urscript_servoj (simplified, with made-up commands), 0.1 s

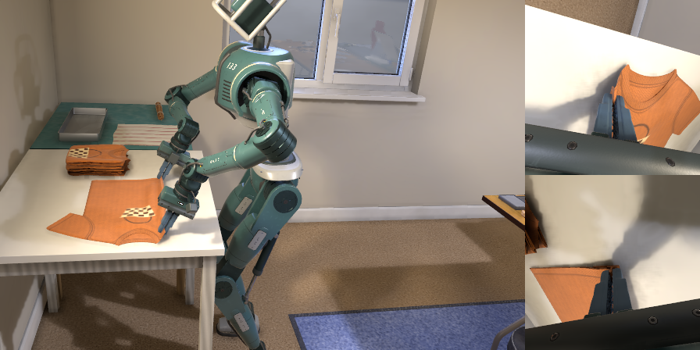R joints 55 25 -99 121 -156 91 9, 345 -43 803, 45 1 -89, -89 -1 -45, 4. L joints 11 86 -56 129 27 -46 -21, 333 347 803, 44 -1 -90, 90 1 44, 4. Torso joints 410. Base. Camera 320 1622 1526, -19 -90 -39, -98 17 8
right: servoj([0.9563, 0.4365, -1.7254, 2.1097, -2.7254, 1.5945, 0.1552])
right: rq_move(247)
left: servoj([0.1939, 1.4980, -0.9709, 2.2564, 0.4687, -0.8091, -0.3632])
left: rq_move(246)
set_torso([0.410])
set_base([0.000, 0.000, 0.0000])

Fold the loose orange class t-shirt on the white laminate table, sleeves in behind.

right: servoj([0.9547, 0.4393, -1.7282, 2.1147, -2.7325, 1.5952, 0.1588])
right: rq_move(244)
left: servoj([0.1904, 1.4980, -0.9726, 2.2588, 0.4557, -0.8106, -0.3549])
left: rq_move(255)
